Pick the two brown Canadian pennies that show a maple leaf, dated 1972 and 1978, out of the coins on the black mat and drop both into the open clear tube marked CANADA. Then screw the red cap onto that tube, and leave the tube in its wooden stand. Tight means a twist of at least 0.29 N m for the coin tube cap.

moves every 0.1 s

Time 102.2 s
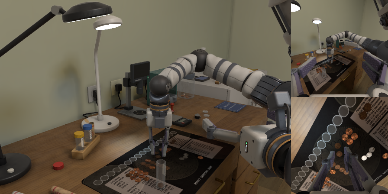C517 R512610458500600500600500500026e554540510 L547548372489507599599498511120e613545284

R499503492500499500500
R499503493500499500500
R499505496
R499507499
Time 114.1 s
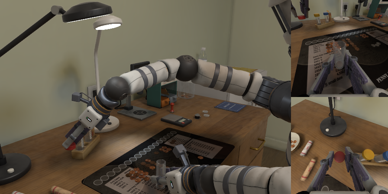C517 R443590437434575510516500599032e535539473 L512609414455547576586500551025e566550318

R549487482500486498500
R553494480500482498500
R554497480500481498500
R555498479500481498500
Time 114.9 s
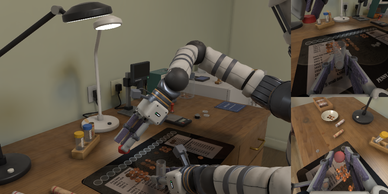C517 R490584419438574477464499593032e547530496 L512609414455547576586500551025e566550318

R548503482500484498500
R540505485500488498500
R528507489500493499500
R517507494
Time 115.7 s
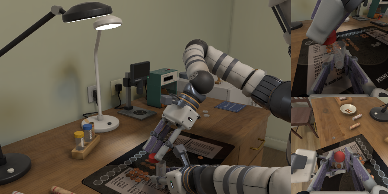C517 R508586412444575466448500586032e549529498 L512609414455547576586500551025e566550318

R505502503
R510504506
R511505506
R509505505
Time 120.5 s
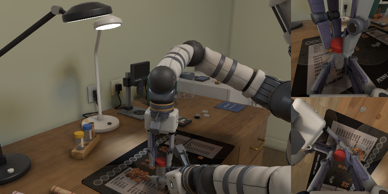C517 R512594414501600500407501537031e540528475 L512609414455547576586500552025e566550318

R500501500500554501500
R500501500500554500500
R500501500500554500500
R500501500500554500500
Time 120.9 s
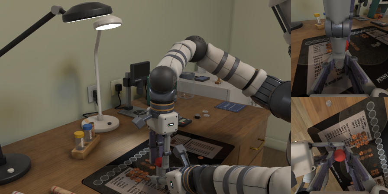C517 R512594414500600500460500592031e542524474 L512609414454547576586500551025e566550318

R500501500501554500500
R500501500501554500500
R500501500500554500500
R500501500500553500500
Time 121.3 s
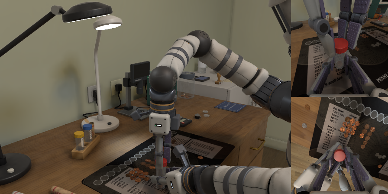C517 R512594415500600499537501593031e544520472 L512609414455547576586500551025e566550318

R500501500500554500500
R500501500501554500500
R500501500501554500500e504492492
R500501500500554500500e501497496
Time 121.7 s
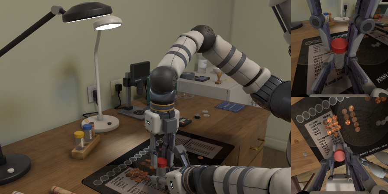C517 R512594415500600500592500540031e546516469 L512609414455547576586500551025e566550318

R500501500500550500500
R500501500500532499500
R500501499
R500501499500502500500
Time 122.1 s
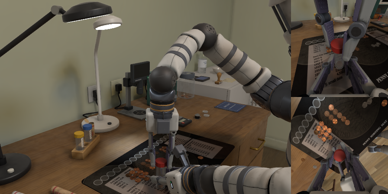C517 R512595415500600500600500503031e547514468 L512609414455547576586499552025e566550318

hold
hold
R500501499500499500514
hold
hold
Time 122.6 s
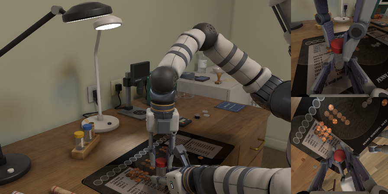C517 R512595415499600500600501503032e547514468 L512609414455547576586500552025e566550318

hold
hold
hold
R500500500500489499500
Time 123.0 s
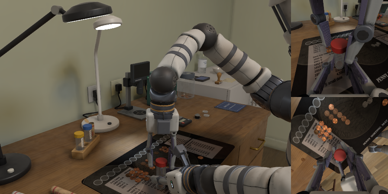C517 R512595414500600500600500505045e547514468 L512609414455547576586500551025e566550318

R500500501500470499500
R500500501500456500500
R501500501500451500500
R500500500500450500500
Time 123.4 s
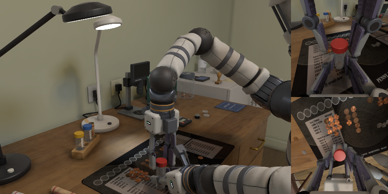C517 R512594414500600500579500561045e545518470 L512609414455547576586500551025e566550318

R500500500500450500500
R500500500500451500500
R500500500500451500500
R500500500500450500500
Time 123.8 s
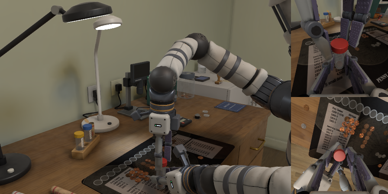C517 R512594415500600500520500598045e542522473 L512609414455547576586500551025e566550318

R500500500500450500500
R500500500500450500500
R500500500500451500500
R500501500500451500500
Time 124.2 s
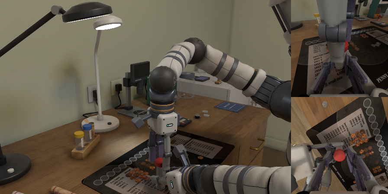C517 R512594415500600500450500587045e541526475 L512609414455547576586500551025e566550318

R500501500500450500500
R500500500500451500500
R500500500500451500500
R500500500500451500500
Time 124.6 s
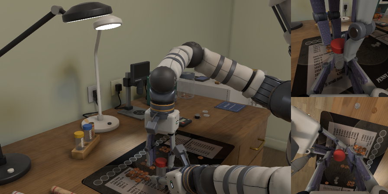C517 R512595415500600500409500541045e539530476 L512609414455547576586500551025e566550318

R500500500500451500500
R500500500500451500500
R500501500500451500500
R500500499500461500460
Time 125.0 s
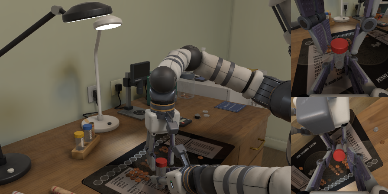C517 R512595414500600500407500464045e538533477 L512609414455547576586500551025e566550318

R500500500500480500460
R500500500500494500460
hold
R500500500500501500460
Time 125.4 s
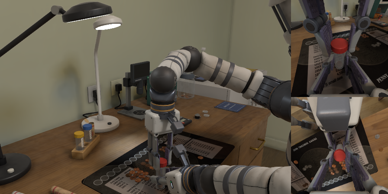C517 R512595414500600500411500454031e538533477 L512609414454547576586500552025e566550318

R499500500500501500468
hold
hold
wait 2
R500500500500522500500
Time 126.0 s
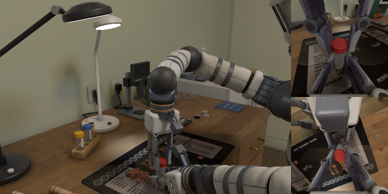C517 R512595414500600500411500455031e538533477 L512609414455547576586500552025e566550318

R500501500500544500500
R500501500500554500500
R500501500500554500500
R500501500500555500500
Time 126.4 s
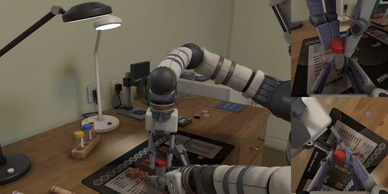C517 R512595414500600500403500522031e539530476 L512609414454547576586500552025e566550318

R500501500501555500500
R500501500501555500500
R500501500500554500500
R500501500500554500500
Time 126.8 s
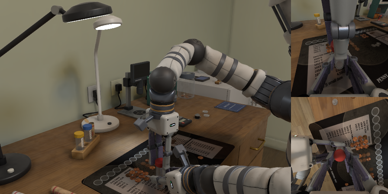C517 R512595414500600500447500585031e540527475 L512609414455547576586500552025e566550318

R500501500500555500500
R500501500501555500500
R500501500500554500500
R500501500500555500500
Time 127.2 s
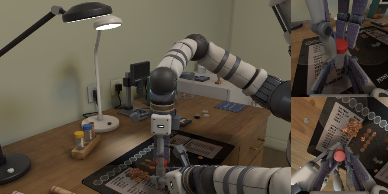C517 R512595414500600500523500597031e542522473 L512609414455547576586500552025e566550318

R500501500500555500500
R500502500500555499500
R500502500500554499500
R501502500500555500500
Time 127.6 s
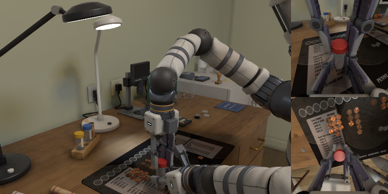C517 R512595415500600500585500552031e545518471 L512609414455547576586500552025e566550318

R501502499500552500500
R499502500500535500500
hold
R499502498500505500500
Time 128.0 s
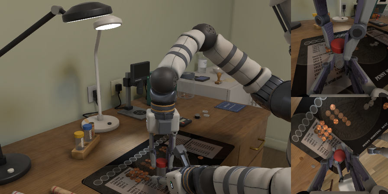C517 R512595415500600500600500508031e547515468 L513609414457547577587499550025e566550318

hold
hold
R499502499499502500515 L498500501500497501530
hold
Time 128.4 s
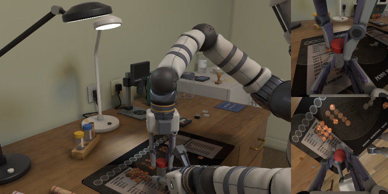C517 R512595415500600501600500507031e547515468 L513609414456547577587499550025e566550317

hold
hold
hold
hold
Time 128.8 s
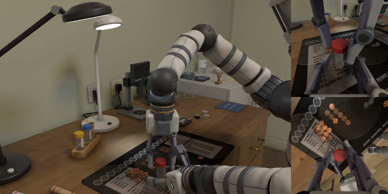C517 R512596415500600500600500506046e547515468 L512609414455547576586500551055e566550318

hold
hold
R500499500494500500500 L501500497
R500497500484500499500 L505500492
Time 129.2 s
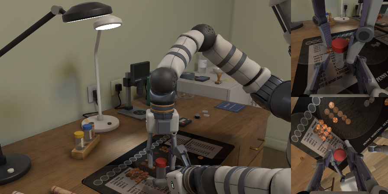C517 R512595414500600494600500505046e547515470 L513609413454547576586500552055e566550317

R500496501476500499500 L509498485
R500496502473500498500 L512496478
R500497502472500498500 L517490471
R500498502472500498500 L521482464
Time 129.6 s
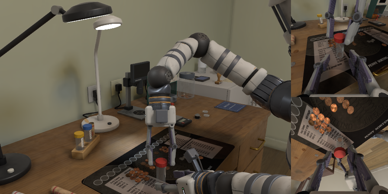C517 R512594415502590457600500505046e548523491 L519606403454547576585500552055e572548309

R500498502473500499500 L521479465
R500499503473500499500 L517481472
R499499503479500499500 L511488482
R499500502489500499500
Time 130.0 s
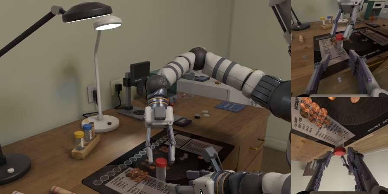C517 R512593416503571430600500505046e552538507 L525599393454547576585500552055e584541299

R500500500 L501498498
hold
L500500500
hold
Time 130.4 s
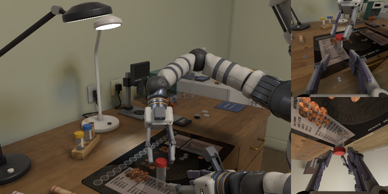C517 R512593416504571429600500505046e552539508 L525599393454547576586500552055e584541299

R500500501
R500500502500500500479
hold
hold
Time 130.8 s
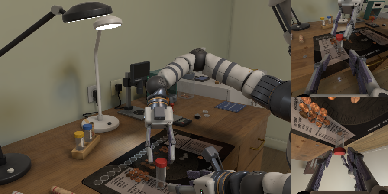C517 R512593417504571429600500505045e552539508 L525599393454547576586500552055e584541299

hold
hold
hold
hold
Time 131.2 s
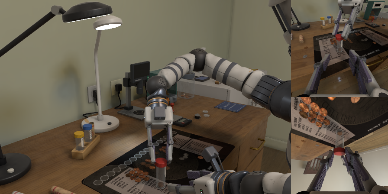C517 R512593417504571429600500505032e552539508 L525599393454547576586500552055e584541299

R500500500500500500492
hold
hold
R500493500
R500486500
